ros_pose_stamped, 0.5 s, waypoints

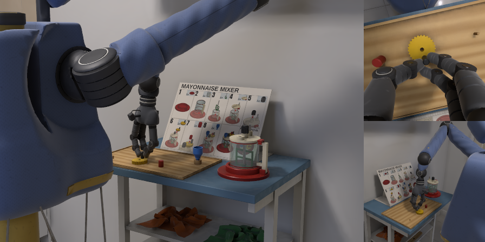R 475 16 46, -2 9 -100, 13 99 9, 0, tips 0 -11 175, 15 14 179, -15 2 174. Camera -806 -1283 514, 74 64 -19, 66 -75 0
pose: {position: {x: 0.4748, y: 0.0155, z: 0.0465}, orientation: {x: -0.065, y: -0.997, z: -0.044, w: 0.012}}
gripper: {position: 0.0000}
thumb: {thumb_x: 0.0000, thumb_y: -0.0112, thumb_z: 0.1755}
index: {index_x: 0.0152, index_y: 0.0140, index_z: 0.1787}
middle: {middle_x: -0.0152, middle_y: 0.0017, middle_z: 0.1744}

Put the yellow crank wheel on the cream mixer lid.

pose: {position: {x: 0.4950, y: -0.0188, z: 0.1019}, orientation: {x: -0.063, y: -0.997, z: -0.046, w: 0.013}}
thumb: {thumb_x: 0.0000, thumb_y: 0.0024, thumb_z: 0.1691}
index: {index_x: 0.0152, index_y: -0.0026, index_z: 0.1721}
middle: {middle_x: -0.0152, middle_y: -0.0014, middle_z: 0.1731}
